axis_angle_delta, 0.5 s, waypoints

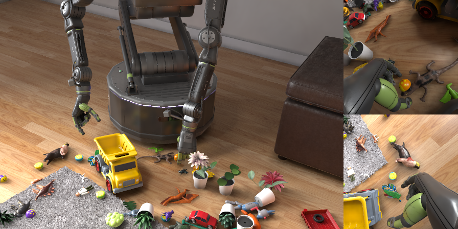R 188 -355 133, 63 48 -61, -10 -73 -67, 55, tips 15 -1 124, 15 94 126, 6 44 74, -10 40 66, -22 40 59. L 329 5 30, -38 -9 -92, -91 21 35, 36, tips 16 -11 125, 15 -82 126, 6 -43 74, -10 -41 65, -21 -39 59. Camera 1688 -386 1119, -82 21 -53, 23 97 3

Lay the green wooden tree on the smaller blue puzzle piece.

right position: 0.0 0.0 0.0; gripper: 5.4; thumb: 0.0 0.0 0.0; index: 0.0 0.0 0.0; middle: 0.0 0.0 0.0; ring: 0.0 0.0 0.0; little: 0.0 0.0 0.0
left position: 0.2 0.4 2.8; rotation: 0.31 0.66 0.68 0.6; gripper: 3.7; thumb: 0.0 0.0 0.0; index: 0.0 0.0 0.0; middle: 0.0 0.0 0.0; ring: 0.0 0.1 0.0; little: 0.0 0.0 0.1
